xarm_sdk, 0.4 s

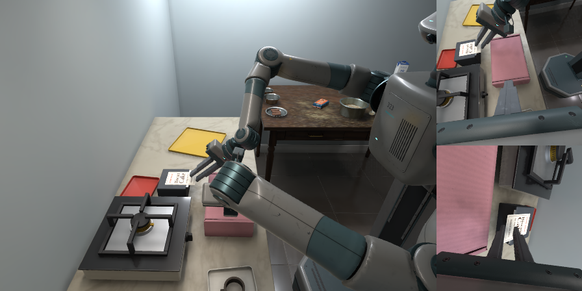R 794 -97 88, 74 -8 -67, 67 -7 74, 20. L 693 174 201, -4 -58 -82, -99 11 -3, 0. Base. Camera 754 684 740, -5 -83 -55, -100 7 -1
right.set_servo_cartesian([793.7, -97.4, 87.8, 132.2, 0.2, 84.0])
right.set_gripper_position(135)
left.set_servo_cartesian([693.0, 173.9, 201.0, -178.1, -35.2, -97.7])
left.set_gripper_position(0)
base.move(0.0, 0.0, 0.0)

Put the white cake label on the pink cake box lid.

right.set_servo_cartesian([795.4, -97.1, 91.4, 132.0, -0.1, 84.0])
right.set_gripper_position(73)
left.set_servo_cartesian([692.7, 174.1, 201.1, -178.1, -35.2, -97.6])
left.set_gripper_position(11)
